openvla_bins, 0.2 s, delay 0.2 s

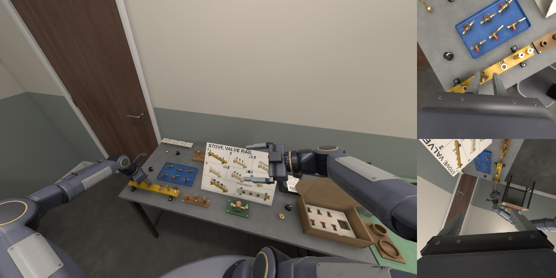R 145 85 503, -83 11 55, -21 85 -48, 110. L -350 224 800, 24 54 81, 66 51 -54, 28. Base. Head -13 39. Camera 798, 0 -78 -62

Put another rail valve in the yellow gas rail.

128 128 128 128 128 128 255 164 134 119 129 131 137 69 128 128 128 128 128
